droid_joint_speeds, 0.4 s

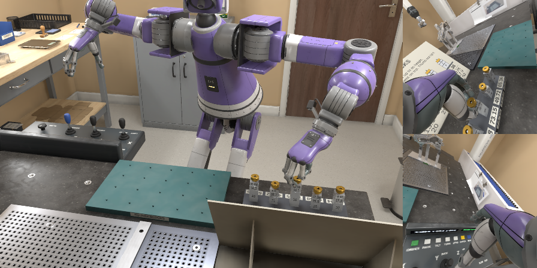R joints 119 97 -64 143 81 -91 61, 350 -332 272, 0 0 -100, 95 -30 0, 96, tips 15 -12 123, 21 106 124, 4 106 125, -13 107 122. L joints 117 100 -100 104 104 -50 -28, 406 457 114, -2 0 -100, -91 42 2, 27, tips 15 -26 125, 23 -68 125, 7 -68 126, -10 -40 66. Torso joints 439. Camera 1225 640 695, -76 -44 -48, -50 87 -1

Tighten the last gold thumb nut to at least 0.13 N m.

[-0.01, 0.00, -0.01, 0.00, -0.01, 0.01, 0.00, 0.00, 0.000, 0.000, 0.000, 0.000, 0.000, 0.000, 0.000, 0.000, 0.000, 0.000, 0.000, 0.000, -0.05, 0.06, 0.01, 0.59, -1.65, -0.19, 2.74, 0.72, 0.000, 0.000, 0.000, 0.000, 0.000, 0.000, 0.000, 0.000, 0.000, 0.000, 0.000, 0.000, 0.002]
